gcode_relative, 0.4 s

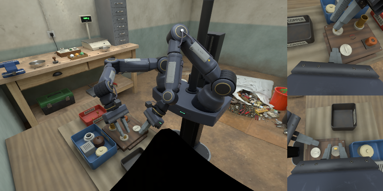R 548 -28 86, 0 57 -82, 100 0 0, 23. L 466 1 49, 63 -26 -73, -38 -93 0, 0. Base. Camera 816 380 591, -59 -60 -54, -71 71 -2

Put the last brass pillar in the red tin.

T1 G91 G1 X-1.1 Y0.5 Z-21.5
